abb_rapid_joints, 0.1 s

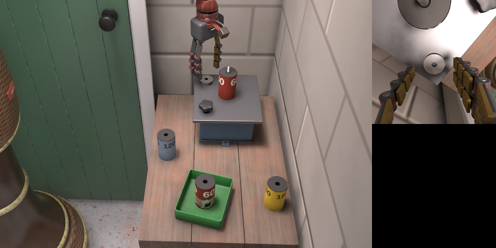R joints -9 59 22 51 0 47 -113, 787 114 183, 1 0 -100, -85 -53 -1, 68. Torso joints 388. Camera 641 -971 976, 5 72 -69, 100 -8 -1
MoveAbsJ [-8.5,58.8,21.7,51.4,-0.2,47.1,-113.1], vmax, fine, tool0;
g_MoveTo 67.8;
Set_torso [388.0];

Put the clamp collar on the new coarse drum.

MoveAbsJ [-8.6,58.9,21.5,51.3,-0.3,47.5,-112.8], vmax, fine, tool0;
